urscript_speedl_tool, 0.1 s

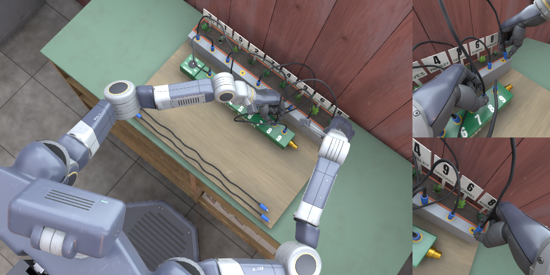R 388 1256 374, -5 100 5, 63 0 77, 1, tips 15 36 124, 16 59 125, 6 44 66, -10 41 58, -21 40 53. L 233 1272 426, 34 83 -44, -86 8 -51, 6, tips 15 -32 124, 15 -61 125, 6 -44 74, -10 -41 66, -22 -39 60. Base. Camera 1363, 1 96 28, 100 -1 0

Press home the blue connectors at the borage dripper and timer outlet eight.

speedl(in_tool([0.001, 0.005, -0.016, -0.06, 0.01, 0.00]), a=5) # right
rq_move(255) # right
set_thumb([0.000, 0.000, 0.000]) # right
set_index([0.000, 0.000, 0.000]) # right
set_middle([0.000, 0.000, 0.000]) # right
set_ring([0.000, 0.000, 0.000]) # right
set_little([-0.002, 0.004, -0.009]) # right
speedl(in_tool([0.000, 0.000, 0.000, 0.00, 0.00, 0.00]), a=5) # left
rq_move(241) # left
set_thumb([0.000, 0.000, 0.000]) # left
set_index([0.000, 0.000, 0.000]) # left
set_middle([0.000, 0.000, 0.000]) # left
set_ring([0.000, 0.000, 0.000]) # left
set_little([0.000, 0.000, 0.000]) # left
set_base([0.000, 0.000, 0.00])
